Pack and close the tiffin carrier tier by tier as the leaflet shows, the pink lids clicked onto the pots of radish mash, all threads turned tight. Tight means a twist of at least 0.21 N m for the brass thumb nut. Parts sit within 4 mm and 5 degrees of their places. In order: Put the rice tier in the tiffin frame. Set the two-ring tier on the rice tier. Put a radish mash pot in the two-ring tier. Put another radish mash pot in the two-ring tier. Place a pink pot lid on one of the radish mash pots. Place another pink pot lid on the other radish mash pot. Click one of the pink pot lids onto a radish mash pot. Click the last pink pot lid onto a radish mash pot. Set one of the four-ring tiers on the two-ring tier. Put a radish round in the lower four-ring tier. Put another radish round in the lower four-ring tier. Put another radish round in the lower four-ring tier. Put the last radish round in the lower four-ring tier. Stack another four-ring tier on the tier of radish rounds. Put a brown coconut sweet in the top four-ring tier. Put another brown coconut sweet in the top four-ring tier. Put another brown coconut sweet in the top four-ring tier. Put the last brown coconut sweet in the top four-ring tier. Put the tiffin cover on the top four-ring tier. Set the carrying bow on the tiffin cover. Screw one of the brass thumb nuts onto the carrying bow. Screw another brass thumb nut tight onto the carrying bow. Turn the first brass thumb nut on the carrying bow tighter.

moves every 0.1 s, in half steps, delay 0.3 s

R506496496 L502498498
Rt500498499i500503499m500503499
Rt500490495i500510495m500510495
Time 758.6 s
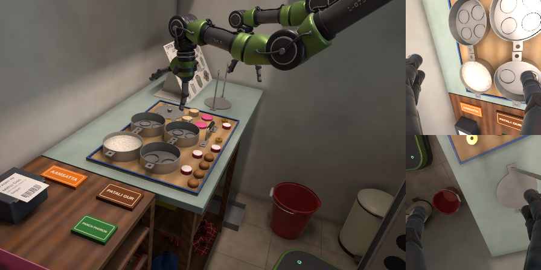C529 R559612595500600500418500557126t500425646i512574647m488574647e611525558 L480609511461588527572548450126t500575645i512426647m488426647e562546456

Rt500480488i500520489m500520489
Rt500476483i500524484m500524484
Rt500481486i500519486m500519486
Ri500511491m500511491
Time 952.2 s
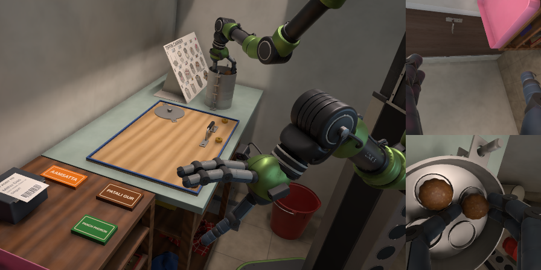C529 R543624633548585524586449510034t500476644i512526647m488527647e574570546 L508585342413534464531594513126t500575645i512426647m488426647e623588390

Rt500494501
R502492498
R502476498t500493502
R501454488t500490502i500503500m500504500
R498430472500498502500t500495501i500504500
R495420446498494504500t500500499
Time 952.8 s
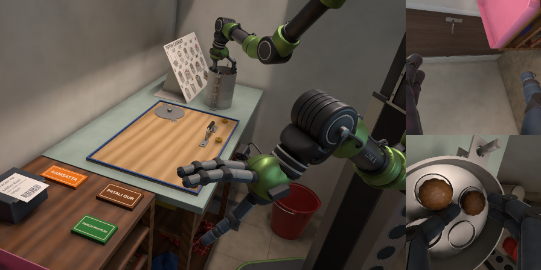C529 R543624633548585524586449510036t500473644i512526647m488527647e574570546 L508585342413534464531594513126t500575645i512426647m488426647e623588390

R491422416496490508500t500503499
R490436392492488508500
R487454377493486510500
R484478371491484511500
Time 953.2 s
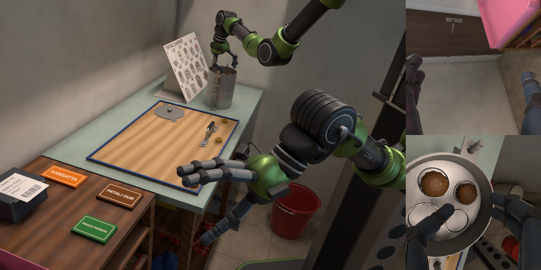C529 R542615629546585524586450511047t500466646i512530647m488530647e574572543 L508585342413534464531594513126t500575645i512426647m488426647e623588390

R484502367491484511500
R484520367491482511500
R484532365491480511500
R486536365491478511500
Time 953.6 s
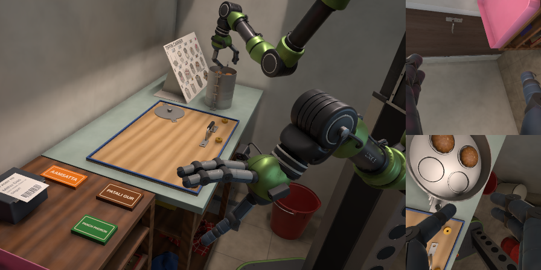C529 R539606610539589525588456519045t500468645i512530647m488531647e578578532 L508585342413534464531594513126t500575645i512426647m488426647e623588390

R486536367489478511500
R486536367489476511500
R484536369489474511500
R484536369489472511500
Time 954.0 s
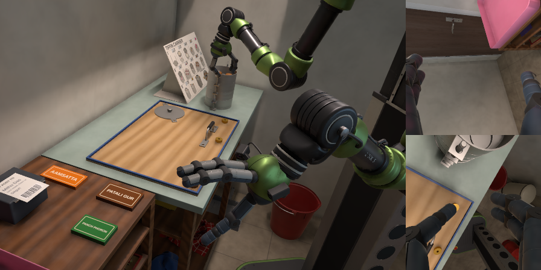C529 R536611588530592525587463532045t500468645i512530647m488531647e585584517 L508585342413534464531594513126t500575645i512426647m488426647e623588390

R484536369489470511500
R484536369487466509500
R484536369487464509500
R484536369486462507500
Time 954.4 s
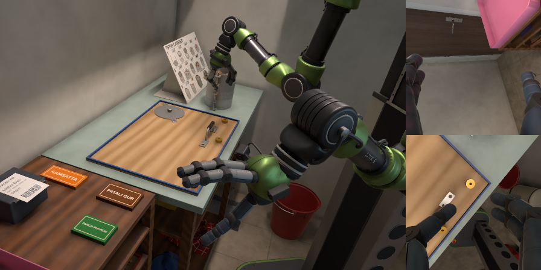C529 R532617565521595523583470546045t500468645i512530647m488531647e594587504 L508585342413534464531594513126t500575645i512426647m488426647e623588390

R484538371486462507500
R484538371486460507500
R484538371484458507500
R484536371484456507500
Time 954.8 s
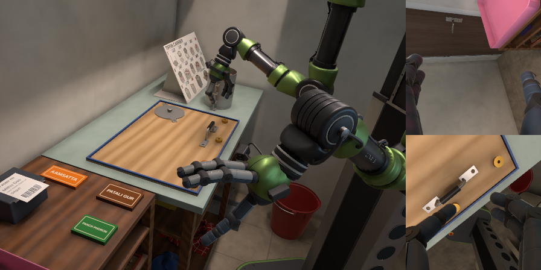C529 R529624543512597520573477564045t500468645i512530647m488531647e603588496 L508585342413534464531594513126t500575645i512426647m488426647e623588390

R482536371484454505500
R482536371484454505500
R482538371484454503500
R483536375484456501500
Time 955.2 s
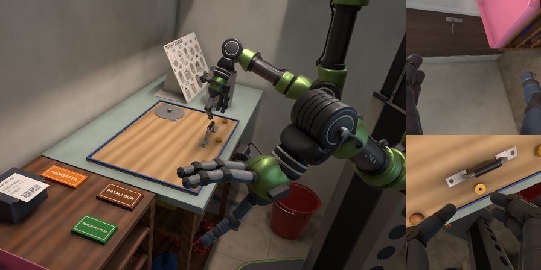C529 R525630521505599515556485581045t500468645i512530647m488531647e610587493 L508585342413534464531594513126t500575645i512426647m488426647e623588390

R483534381484460501500
R486528399486466501500
R489522422490474501500
R493514450492484500500
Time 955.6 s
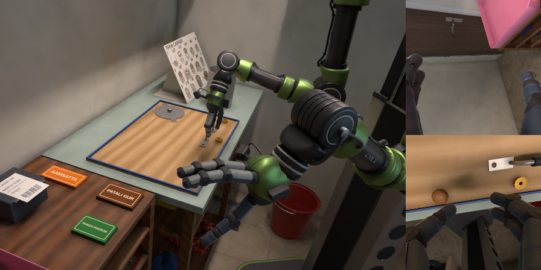C529 R522636499501600507533493594045t500468645i512530647m488531647e612587495 L508585342413534464531594513126t500575645i512426647m488426647e623588390

R496508474496492500500
R499502490
hold
hold
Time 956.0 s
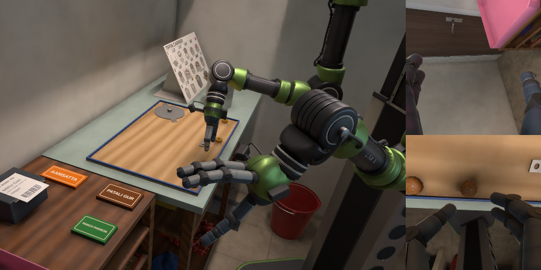C529 R520640485500600502517498599045t500468645i512530647m488531647e609588497 L508586342413534464531594513126t500575645i512426647m488426647e623588390

hold
hold
hold
R500500502
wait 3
R502500502 L502500500
R502510502e498510500 L502508500e498510500
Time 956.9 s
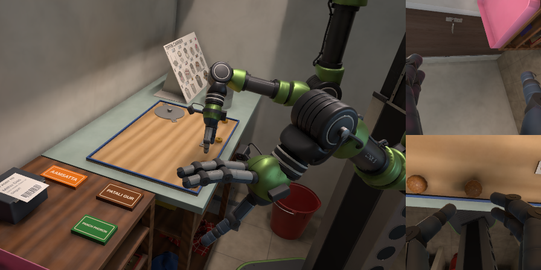C529 R519641483500600501515499599045t500468645i512530647m488531647e608588497 L508586342413534464531594513126t500575645i512426647m488426647e623588390

R502524502e498526500 L502524500e498526500
R502538500e498542500 L502538500e498542500
R500540500e498546500 L502542502e498546500
R500532500e498534500 L502530502e498534500
hold
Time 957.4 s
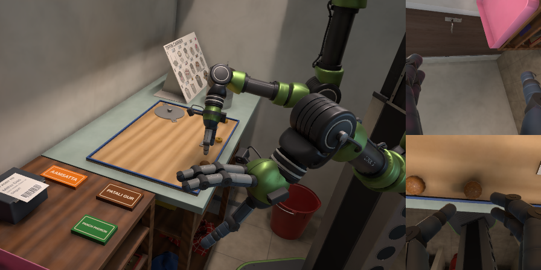C529 R519644484500600501515499599045t500468645i512530647m488531647e608589497 L508588342413534464531594513126t500575645i512426647m488426647e623589390

L502504500
hold
hold
R504516500
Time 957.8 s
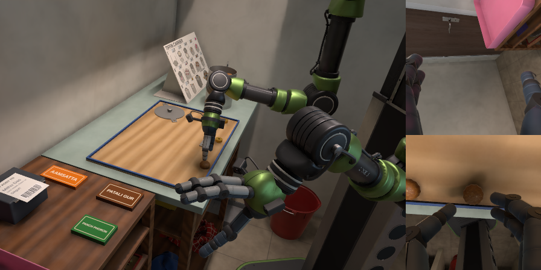C529 R519649484500600501515499599045t500468645i512530647m488531647e608595497 L508593342413534464531594513126t500575645i512426647m488426647e623596390

R504532500498500500500
R504550500
R504556500
R502548500
R502536500
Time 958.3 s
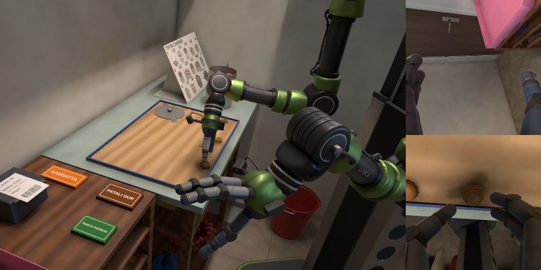C529 R519650484500600501516499599045t500468645i512530647m488531647e608595497 L508593342413534464531594513126t500575645i512426647m488426647e623596390

hold
hold
hold
Rt500504500i500496500m500495499
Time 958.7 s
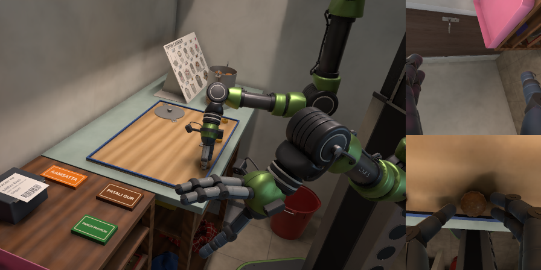C529 R519659483500600500515500599045t500468645i512530647m488531647e608595497 L508593342413534464531594513126t500575645i512426647m488426647e623596390

R502500502t500512500i500489500m500488499
Rt500503499i500497499m500497499
Rt500502500i500498500m500498500
Rt500502500i500499500m500499500
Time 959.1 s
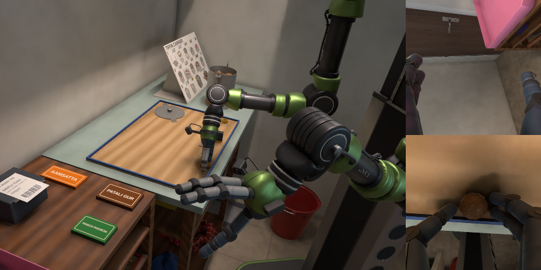C529 R519660483500600500515500599044t500469645i512530647m488530647e608595497 L508593342413534464531594513126t500575645i512426647m488426647e623596390

Rt500506499i500495499m500496499
Rt500509498i500493499m500493499
Rt500509497i500493498m500493498
Rt500508498
Ri500493498
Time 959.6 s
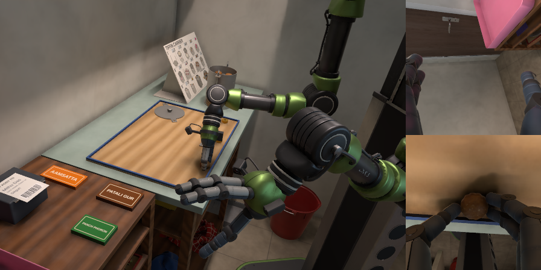C529 R519660484500600500515500599032t500475645i512524647m488524646e608595497 L508593342413534464531594513126t500575645i512426647m488426647e623596390

hold
hold
R502482502
R502462508500502500500
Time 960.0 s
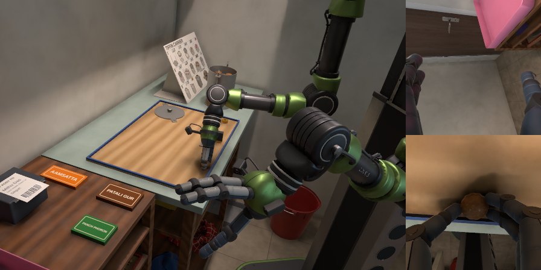C529 R519660484500600500515500599030t500476645i512523646m488524646e608595497 L508593342413534464531594513126t500575645i512426647m488426647e623596390

R504446528498508498500
R505440554496516498500
R507440586494526496500
R509444612492534496500
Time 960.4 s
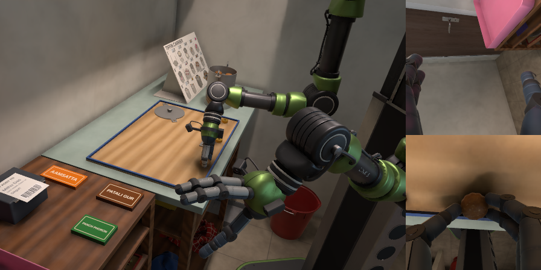C529 R519657484500600500516500599030t500476645i512523646m488524646e608595497 L508593342413534464531594513126t500575645i512426647m488426647e623596390

R509446626490540497500
R510448632490542497500
R512448634490542497500
R512448634492542498500
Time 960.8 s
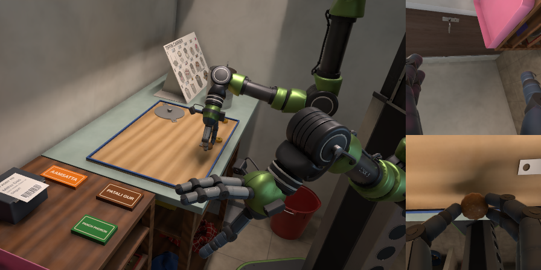C529 R520648496501600496528503596030t500476645i512523646m488524646e609595496 L508593342413534464531594513126t500575645i512426647m488426647e623596390

R512448634492542498500
R512448634490542499500
R512446636490542499500
R512446636490542501500
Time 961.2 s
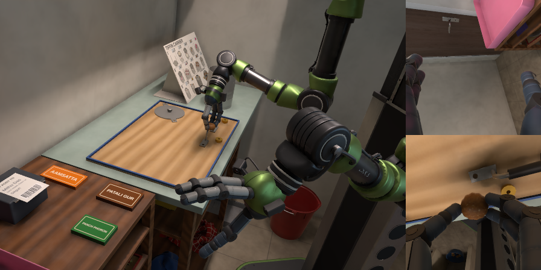C529 R522638521500599488553510584030t500476645i512523646m488524646e604595495 L508593342413534464531594513126t500575645i512426647m488426647e623596390

R512448636490542501500
R512448634490542503500
R512448632492542502500
R512446632492542502500
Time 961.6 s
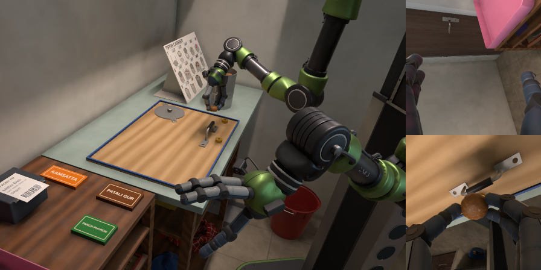C529 R524630543496598482572515568030t500476645i512523646m488524646e597595502 L508593342413534464531594513126t500575645i512426647m488426647e623596390

R512446632492542502500
R514446631492542504500
R514448631492542506500
R514448631492544506500
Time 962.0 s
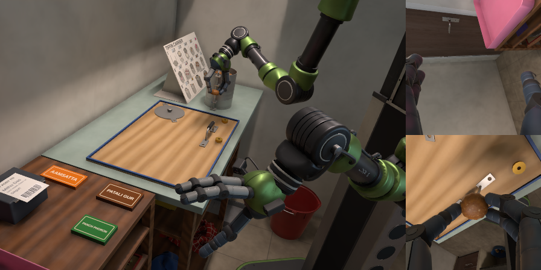C529 R525621565490597478586520547030t500476645i512523646m488524646e591594513 L508593342413534464531594513126t500575645i512426647m488426647e623596390

R514446631492544506500
R514448631492544506500
R514460631492544508500
R516476631494544508500
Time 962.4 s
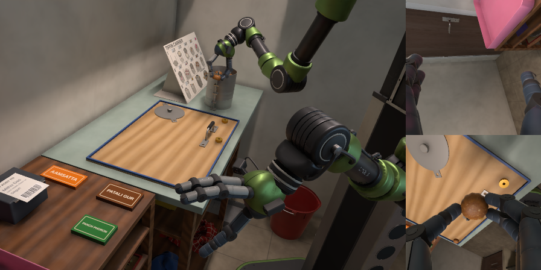C529 R527614585483596476594524526030t500476645i512523646m488524646e587590528 L508593342413534464531594513126t500575645i512426647m488426647e623596390

R514500627494542508500
R513518617496540508500
R511524591498532506500
R510522566500524504500
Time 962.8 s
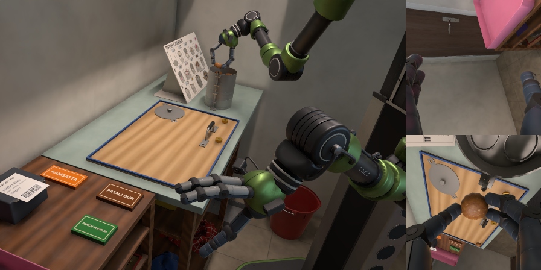C529 R529607607472593477596528500030t500476645i512523646m488524646e587584541 L508593342413534464531594513126t500575645i512426647m488426647e623596390

R506512536
hold
hold
hold
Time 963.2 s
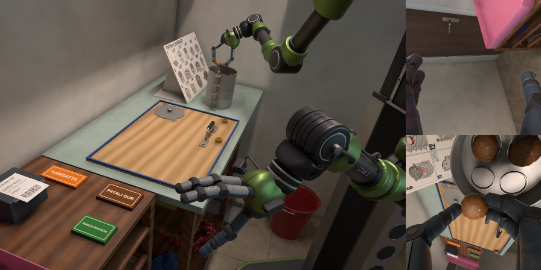C529 R530610626464591481593532480030t500476645i512523646m488524646e588579550 L508593342413534464531594513126t500575645i512426647m488426647e623596389

hold
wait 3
R502498496
hold
hold
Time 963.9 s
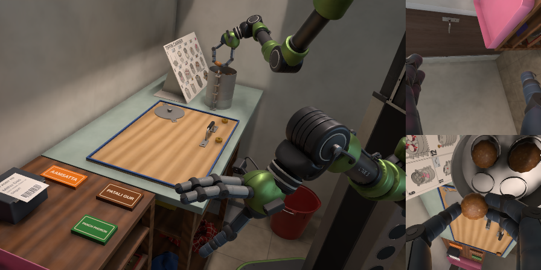C529 R530611627464592482592532479030t500476645i512523646m488524646e588578550 L508593342413534464531594513126t500575645i512426647m488426647e623596389

hold
R502510498
R502524498
R502544498
R502556498500502502500
